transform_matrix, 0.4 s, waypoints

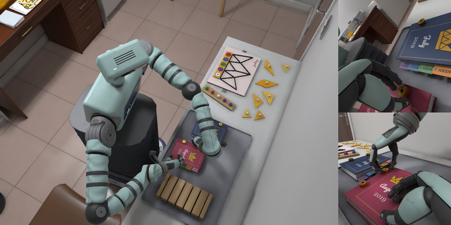R 373 -126 48, -15 69 -70, 97 23 1, 23, tips 13 22 104, 20 57 105, 5 58 105. L 468 -39 50, 0 -1 -100, 82 -57 1, 23, tips 13 -22 105, 20 -58 106, 5 -57 105. Base. Camera 547 -639 1438, -18 46 -87, 94 33 -2
right matrix: -0.169 0.974 -0.150 0.373 0.684 0.226 0.693 -0.126 0.709 0.014 -0.705 0.048; gripper: 0.023; thumb: 0.013 0.022 0.104; index: 0.020 0.057 0.105; middle: 0.005 0.058 0.105
left matrix: 0.574 0.819 0.005 0.468 0.819 -0.574 -0.008 -0.039 -0.004 0.008 -1.000 0.050; gripper: 0.023; thumb: 0.013 -0.022 0.105; index: 0.020 -0.058 0.106; middle: 0.005 -0.057 0.105
base: 0.000 0.000 0.000

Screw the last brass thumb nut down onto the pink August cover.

right matrix: -0.161 0.975 -0.154 0.373 0.688 0.223 0.690 -0.126 0.707 0.005 -0.707 0.044; gripper: 0.025; index: 0.019 0.056 0.105; middle: 0.004 0.062 0.107
left matrix: -0.243 0.970 0.006 0.469 0.970 0.243 0.003 -0.038 0.002 0.006 -1.000 0.049; index: 0.020 -0.057 0.106
